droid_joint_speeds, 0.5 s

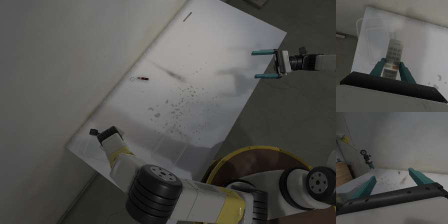R joints 27 49 5 95 70 83 30, 647 -109 265, 19 98 -7, 98 -18 8, 110. L joints 69 37 21 101 143 -25 21, 451 633 101, 19 19 -96, 71 -71 0, 47. Camera 213 405 1071, 33 -7 -94, -19 -98 0

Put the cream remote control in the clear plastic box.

[0.00, 0.00, 0.00, 0.00, 0.00, 0.00, 0.00, 0.00, 0.12, 0.24, 0.11, -0.51, -0.03, -0.31, 0.09, 0.66]
